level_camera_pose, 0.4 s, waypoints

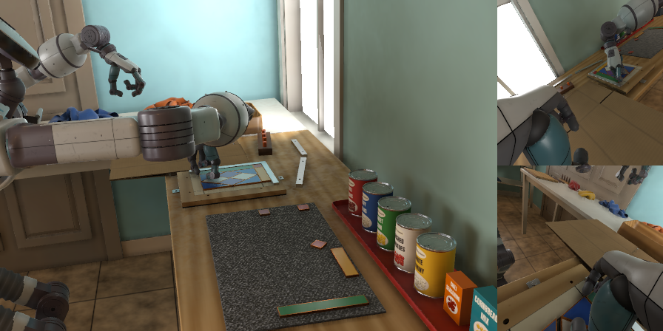R -180 617 1560, -13 98 -12, -65 1 76, 26, tips 24 26 134, 25 90 136, 9 56 79. L -467 420 1894, -3 98 -17, -99 0 17, 19, tips 25 -31 133, 25 -86 135, 9 -54 93. Camera 641, -2 35 94, 100 6 0
R455654640487598488435501576026t500500500i500500500m500500500 L383605723497598483401500517019t500500500i500500500m500500500

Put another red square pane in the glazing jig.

R456650638487598488437501577029t500498499i500503500m500499511 Lm499500499
